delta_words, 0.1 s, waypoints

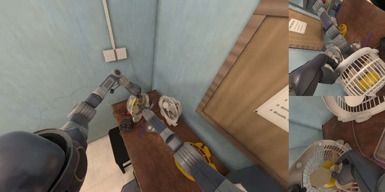R -48 646 552, -74 14 66, 51 76 41, 9, tips 16 31 123, 16 65 125, 6 46 62, -10 43 56, -22 42 51. L -50 531 551, 32 86 40, -75 -3 67, 0, tips 16 -47 122, 22 -58 125, 9 -58 124, -10 -43 56, -22 -42 51. Camera 779, 0 70 72, 100 0 0

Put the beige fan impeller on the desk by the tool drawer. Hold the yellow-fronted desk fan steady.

R right 12 up 2 near 11 tipaway 0 close 9t506542476i508459476m500500500r500500500l501500500 L left 3 down 7 away 1 tipleft 1t506464475i497525488m496517491r500500500l501501502
